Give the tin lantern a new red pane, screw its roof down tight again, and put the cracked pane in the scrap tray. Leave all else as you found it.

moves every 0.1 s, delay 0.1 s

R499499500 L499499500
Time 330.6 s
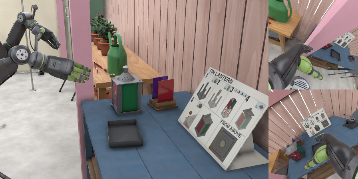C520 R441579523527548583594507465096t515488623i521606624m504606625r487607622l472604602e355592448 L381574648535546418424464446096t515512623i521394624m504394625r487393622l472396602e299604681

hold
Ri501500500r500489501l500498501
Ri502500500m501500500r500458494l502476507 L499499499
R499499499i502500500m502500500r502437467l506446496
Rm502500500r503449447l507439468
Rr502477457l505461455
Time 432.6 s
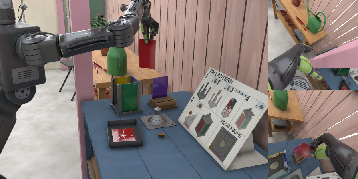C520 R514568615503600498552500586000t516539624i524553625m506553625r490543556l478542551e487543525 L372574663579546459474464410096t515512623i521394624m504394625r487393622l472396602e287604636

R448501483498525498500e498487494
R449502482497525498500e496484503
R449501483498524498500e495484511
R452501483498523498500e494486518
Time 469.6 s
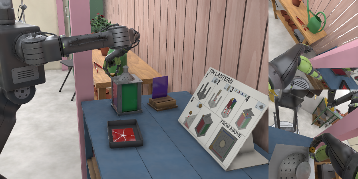C520 R471610613501600499404501529017t514531624i523562625m507564625r490541557l479541552e486549534 L372574663579546459474464410096t515512623i521394624m504394625r487393622l472396602e288604637

R500498498502554500500r499502499l500501499e505477457
R500498498502547500500
R500498499502541500500e495468483
R500498499501536500500
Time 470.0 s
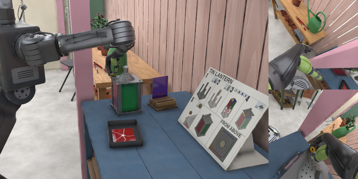C520 R471610612500600499449501586017t514531624i524563625m507564625r490542556l478542551e487538521 L372574663579546459474463410096t515512623i521394624m504394625r487393622l472396602e288604637

R500498499501527500500
R500498499501519500500e487467508
R500498499501517500500
R500498499500517500500
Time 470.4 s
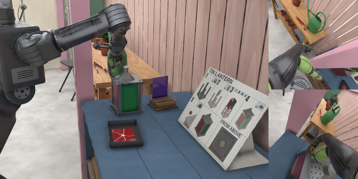C520 R471610612500600500485500599018t515531624i524563625m507564625r490542556l478542551e481523523 L372574663579546459475463410096t515512623i521394624m504394625r487393622l472396602e288604637

R500498498500516500500e479468519
R500499498500516500500e485480513
R499499498500518501500e495493505
R500499498500521501500e505507496
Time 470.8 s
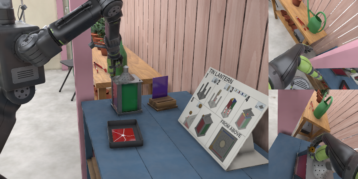C520 R471610612500600500509500600018t515531624i524563625m507564625r490542556l478542551e475514529 L372574664579546459475463410096t515512623i521394624m504394625r487393622l472396602e288604637

R500499498500522500500e512517493
R500498498500522500500e513520494
R501498499500522500500e511519499
R501499498500531500500
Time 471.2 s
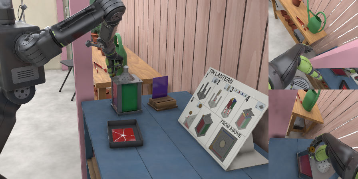C520 R471610612499600500540500592018t515531624i524564625m507564625r490542556l478542551e480522527 L372574663579546459475464410096t515512623i521394624m504394625r487393622l472396602e288604637

R501498498500545500500e501514524
R501499499500553500500
R501499498500554500500
R501498498500539499500e486499534
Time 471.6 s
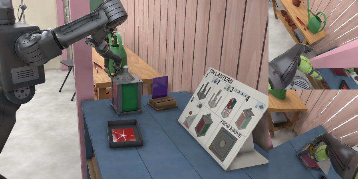C520 R471610612499600500582501557017t516531624i524563625m507563624r490542556l478542551e479526535 L372574663579546459475463410096t515512623i521394624m504394625r487393622l472396602e288604636

R501498498500518499500
R501498497
hold
Rt501510497m499496499
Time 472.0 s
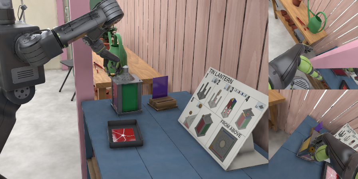C520 R471610613500600501597500525017t516530624i524563625m507563624r490542556l478542551e476526544 L372574664579546459475463410096t515512623i521394624m504394625r487393622l472396602e288604637

R501499498499496500500t500505499i500497500m500499500
R501499498499489500500t499500500i500501500m500501500
R501499498500475500500t500498500i500503500m501503500
R500499498500459500500t499496500i500505500m500505500e513501465
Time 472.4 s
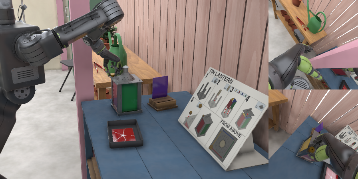C520 R471610612500600500595500531019t516529625i524564626m506563625r490542556l478542551e477526542 L372574664579546459474464410096t515512623i521394624m504394625r487393622l472396602e288604637

R500499498500449500500t499495500i500506500m500506501r500498502l500499501
R499499498500445500500i500504500r500498506l501498505e511503459
R499499499501453500500l500499504
R499499499501464500500l500499503e499492485
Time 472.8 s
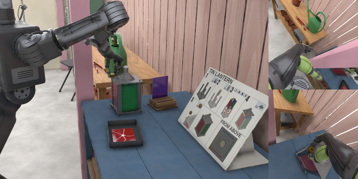C520 R471610612500600499547501588031t515524625i524570625m506570625r490540560l478540554e482527524 L373574663579546459474464410096t515512623i521394624m504394625r487393622l472396602e288604637

R499499499500472500500r500500502l500500502
R499498499501474500500r500500502
R500499499501475500500l501500502e508516489
R501499499501475500500r500500502e514533486
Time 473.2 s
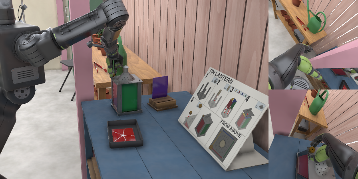C520 R471610613500600500506500600032t515523625i524570625m506570626r490540563l478540557e483527521 L372574664579546459475463410096t515512623i521394624m504394625r487393622l472396602e288604637

R501499498500474500500r500500502l500500502e515542487
R501499498500474500500r500500502l500500502e512543492
R500500499500470500500e509544498
R500500499500463500500e506548509
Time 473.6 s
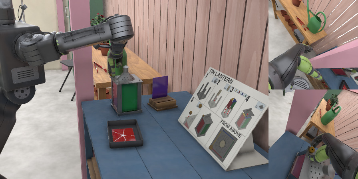C520 R471610613500600500474500596032t515523625i524570625m506570626r490540565l478540559e487540518 L373574663579546459475464410096t515512623i521394624m504394625r487393622l472396602e288604637

R500499499500457500500
R500499499500452499500
R499499499500448499500
R499500499500447500500
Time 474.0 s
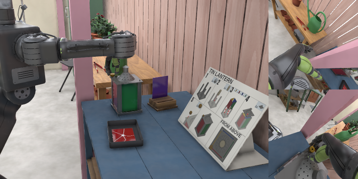C520 R471610613500600500417500556032t515523625i524570625m506570626r490540566l478540559e487558530 L373574663579546459475464410096t515512623i521394624m504394625r487393622l472396602e288604637

R499499500500447500500e484504551
R499499500500446499500e480494554
R500499499499446498500
R500499499499446498500
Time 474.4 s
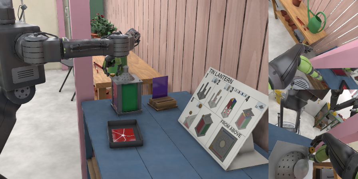C520 R471610613499600501402499480032t515523625i524570625m506570626r490540566l478540559e479558551 L372574664579546459475464410096t515512623i521394624m504394625r487393622l472396602e288604636

R500498499499447498500e474491540
R501499499500447498500e477482533
R501498499500449498500e480477524
R501498498499468498500
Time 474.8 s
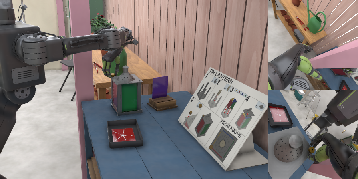C520 R470610613499600501444500417032t515523625i524570625m506570626r490540566l478540559e470552564 L372574664579546459475464410096t515512623i521394624m504394625r487393622l472396602e288603636

R501499498499488499500
hold
hold
Rt500506500i500495500m500494500
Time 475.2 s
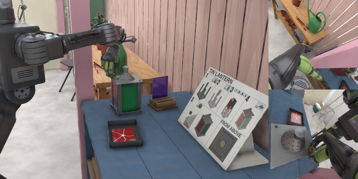C520 R471610613500600500462500408032t515523625i524570625m506570626r490540566l478540559e469551566 L372574663579546459475464410096t515512623i521394624m504394625r487393622l472396602e288603636

hold
Rt500506500i500495500m500494500
Rt500501500i500499500m500499500
Rt500505498i500498499m500497498l501500499
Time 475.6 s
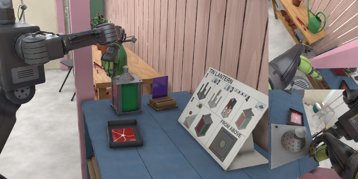C520 R471610613500600500461500408021t515529625i524565625m506564626r490540566l478540559e469551566 L372574663579546459475464410096t515512623i521394624m504394625r487393622l472396602e288604636

Rt500510497i499496499m500495498r500500497l501500497
R500499498500504500500t500506499i500498500m500497499
R500499498501522500500t500505499i500498500r500500497e504499496
R500499498501543500500t501506498m500496498r500500497l500500498
R500499497500553500500t501508498i499497499l501500498
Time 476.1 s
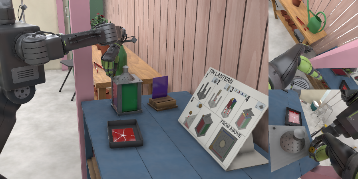C520 R471610613500600500450500414019t515530624i524564625m507564625r490540563l479540557e470551565 L372574664579546459475463410096t515512623i521394624m504394625r487393622l472396602e288604637

R500499497500555500500t502509498i499496499r500500497l501501498e523502466
R500499498501555500500t502511498m499495499r500501497l501501498
R500499498501555501500t502512497i499496499l500500498e524496452
R500499498501556501500m499494498r500501497l500500498
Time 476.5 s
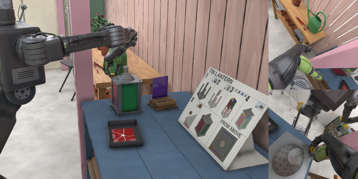C520 R471610613501600499401501486018t515531624i524564625m506563625r490541559l479541554e482551546 L373574663579546459475463410096t515512623i521394624m504394625r487393622l472396602e288604637

R500499498501555500500
R500499498502555500500r500501498l500501498e512485449
R500499498502553500500
R500499498501549500500
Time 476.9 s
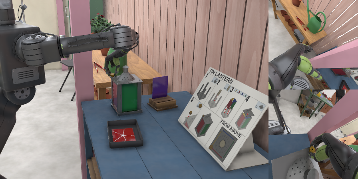C520 R471610613500600499422501562017t515531624i523564625m506563625r490542557l478541551e487545526 L372574663579546459474464410096t515512623i521394624m504394625r487393622l472396602e288604637

R499499498501543501500t502510497i499494498r500502499l500501500e496469480
R499498499502537500500
R499498499501528500500
R499498499501520500500t501510497i499495498m500495498
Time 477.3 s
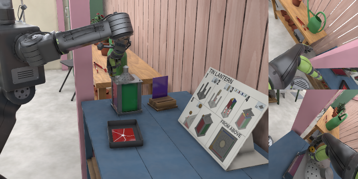C520 R471610613500600500470500596017t515531624i523564625m506563625r490543556l478542551e484531521 L372574663579546459475464410096t515512623i521394624m504394625r487393622l472396602e288604637

R499499499500517500500t501507498i500497499m501497499
R499499499500516500500
R500498498500516500500e478465520
R499498498500517500500e482474516
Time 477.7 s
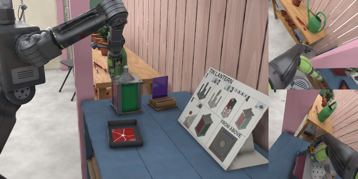C520 R471610613500600500493500600018t515530624i524563625m506563625r490543556l478542551e480521525 L373574663579546459475463410096t515512623i521394624m504394625r487393622l472396602e288604637

R499499498500518500500e492489508
R499499498500520501500e504505498
R500499498500521501500t502508498i499496499m499495498e511516493
R500499499500522500500t502509498i499495499m499494498e513521494
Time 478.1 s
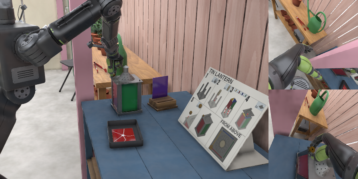C520 R471610612500600500522501597018t515531624i524564625m507564625r490543556l478542551e477517527 L372574664579546459475463410096t515512623i521394624m504394625r487393622l472396602e288604637

R500498499501523499500t502510497e511521498
R500498499501530500500t501506499i499496499m500496499
R501499499500542500500e504517520
R501499499500551500500
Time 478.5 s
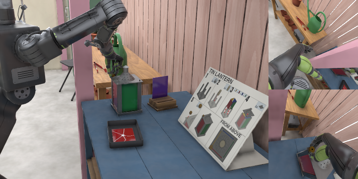C520 R471610612500600500559500581018t515530624i524564625m506563625r490543556l478542551e480525531 L372574663579546459475464410096t515512623i521394624m504394625r487393622l472396602e288604637

R501499498500555500500t501508498e488503543
R500499498500543500500t501510497
R500499498500522500500t501511496i499495498m500496498
Rt502512496
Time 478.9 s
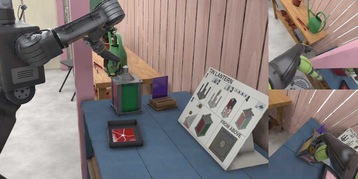C520 R471610613500600500596500527018t515530624i524563625m506563625r490543556l478542551e476526544 L372574664579546459475463410096t515512623i521394624m504394625r487393622l472396602e288604637

Rt502507498i499497499m500497499
hold
R501498498500497500500t500504500i500498500m500499500
R501498498500491500500t499500500i500499500m500500499
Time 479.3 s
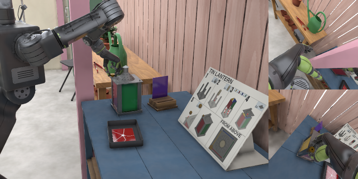C520 R471610612500600500597500525018t516530624i523564625m506563625r490543556l478542551e477526543 L372574663579546459475464410096t515512623i521394624m504394625r487393622l472396602e288604637

R501499498500478500500t499498500i500502500m500502500
R500499498500462499500t499496500i500504500m500505500e510499470
R500499498500451500500t499497499
R499499498500447500500i500502500m500504500e511503460
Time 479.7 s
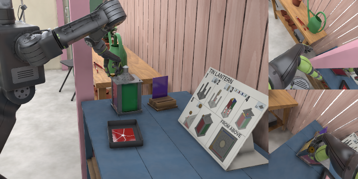C520 R471610612500600500579500562025t515526624i524567625m506566625r490543556l478542551e481527531 L372574663579546459474463410096t515512623i521394624m504394625r487393622l472396602e288604637

R499499499501452500500t500498500i500501500m500503500r500499502l500500503
R499499500501463500500i500502500r500498506l501498505e500494484
R499499500500471500500r500498504l501498506
R499498499500474500500r500498506l500499503
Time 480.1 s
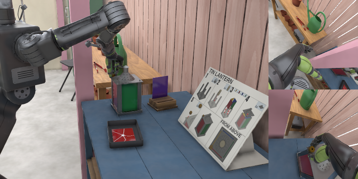C520 R471611612500600499527501596030t515524624i524569625m506570625r490542560l478541555e482525523 L373574663579546459475464410096t515512623i521394624m504394625r487393622l472396602e288604637

R500498499501475500500r500499505l500500502e506512491
R501499499501475500500l500500502e513529486
R501500498500474500500e515541486
R501499498500474500500r500500501e513544489
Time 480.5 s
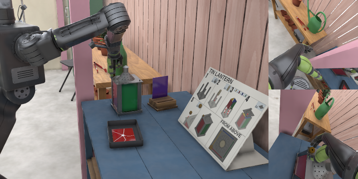C520 R471610613500600500490500599031t515524624i524570625m506570625r490540565l478540558e486535519 L372574663579546459475464410096t515512623i521394624m504394625r487393622l472396602e288604637

R500499499500472500500l500499501e510545495
R500499499500464499500e507549504
R500500498500457499500
R500500499500453500500l501500500
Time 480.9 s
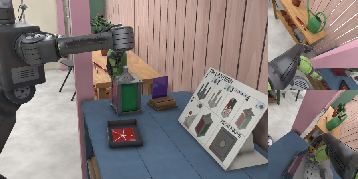C520 R471610613500600499452501588031t515524624i524570625m506570625r490540566l478539559e489550519 L372574663579546459475463410096t515512623i521394624m504394625r487393622l472396602e288603636

R499499500500449500500
R499499500500447500500
R499499500500446500500
R499499499500446499500e481495554 Le500500501
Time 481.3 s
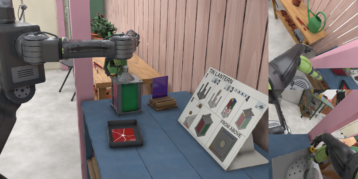C520 R471610613500600500406500533031t515524624i524570625m506570625r490540566l479539559e486559534 L373574663579546459475463410096t515512623i521394624m504394625r487393622l472396602e288603636

R500498499500446498500
R500498499500446498500
R500499499499446498500e474493542 Le500500501
R501499499499446498500e475484535
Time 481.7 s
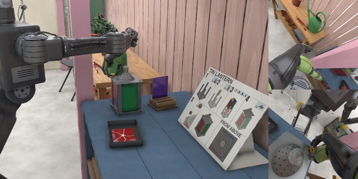C520 R470610613499600501415499447031t515524624i524570625m506570625r490540566l479539559e475557559 L372574664579546459475463410096t515512623i521394624m504394625r487393622l472396602e288604636

R501497499499448498500e478476527
R501497499499464498500
hold
R501499498500497499500
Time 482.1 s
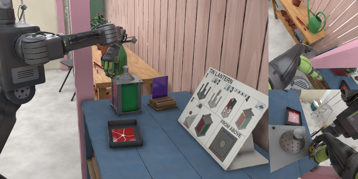C520 R470610613499600500459499409031t515524624i524570625m506570625r490540566l479539559e469551565 L372574664579546459474463410096t515512623i521394624m504394625r487393622l472396602e288604637

hold
Rt500503500i500497500m500497500
Rt500505500i500496500m500495500
hold
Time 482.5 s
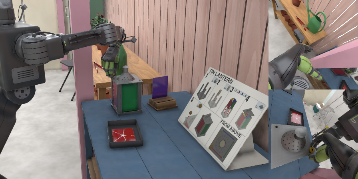C520 R471610613500600499462500408028t515525624i524568625m506568625r490540566l479539559e469551566 L373574663579546459475464410096t515512623i521394624m504394625r487393622l472396602e288604637

Rt500504500i500496500m500495500
Rt500504500i500496500
Rt500501500i500501500m500500499
Rt500506498i500499499m500499499r500500499l500500499
Rt501511497i499497499m500496498r500500497l500500497
R500499498500502500500t501512497i499495499
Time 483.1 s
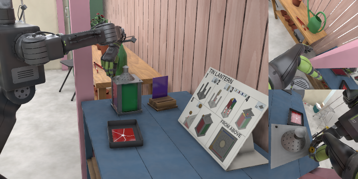C520 R471610613500600500462500408020t515529624i524565625m506564625r490540565l479539559e469551566 L372574663579546459475463410096t515512623i521394624m504394625r487393622l472396602e288604637

R500499498501518500500i499495499m500494498r500500497l501500497e503499497
R500499498501540500500t501511497r500500497l501501498
R500499497501552500500i499495499l501501498
R500500497501555501500r500500497l500500498e523502468
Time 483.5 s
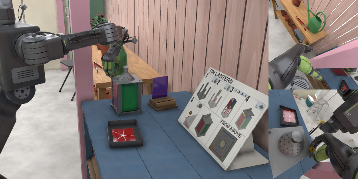C520 R471610613501600500430500429018t515530624i523564625m506563624r491540561l479540555e474552560 L372574663579546459475463410096t515512623i521394624m504394625r487393622l472396602e288604637

R500499498501554501500t501512497l500500498
R500499498501554500500r499500497l500500498
R500499498501555500500e522495449
R500499498501555501500r500501498l500501498
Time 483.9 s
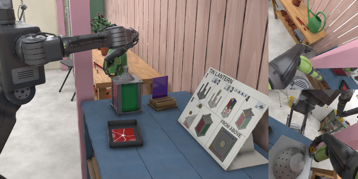C520 R471610613501600500400501492018t515530624i523564625m506563624r491540559l479540553e482552547 L372574663579546459474464410096t515512623i521394624m504394625r487393622l472396602e288604637

R500499498501555501500e513488450
R500499498501555500500
R500499498502550500500t502511497r499501499l500501499e502475464
R500499498502543500500
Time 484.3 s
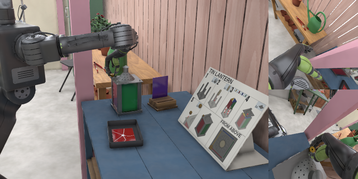C520 R471610613500600498426501567018t515531624i523564625m506564625r491541557l479541551e487546526 L372574663579546459474464410096t515512623i521394624m504394625r487393622l472396602e288604637

R499499499501538500500
R499499499501529500500i500494498r500502500e490464499
R499499499501521500500
R499499499500517500500
